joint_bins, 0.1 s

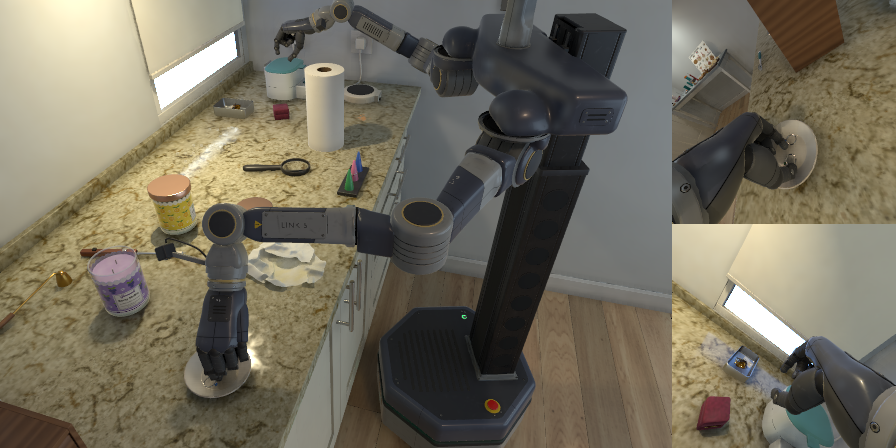R joints 83 84 -61 80 71 -56 7, 554 -556 200, 40 -10 -91, 89 -22 41, 16, tips 15 25 124, 15 68 125, 6 44 74, -10 40 66, -21 39 60. L joints 44 88 -88 48 50 -89 91, 606 502 23, 0 0 -100, -7 -100 0, 13, tips 16 -27 124, 15 -66 125, 7 -43 74, -10 -40 66, -21 -40 59. Torso joints 535. Base. Camera 423 985 678, -2 -80 -61, -100 3 -1

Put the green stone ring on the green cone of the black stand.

128 128 128 128 128 128 128 43 128 128 128 128 128 128 128 128 128 128 128 128 128 128 128 128 128 128 128 128 128 128 19 128 124 127 129 132 127 128 128 126 128 128 126 128 128 127 128 128 128 128
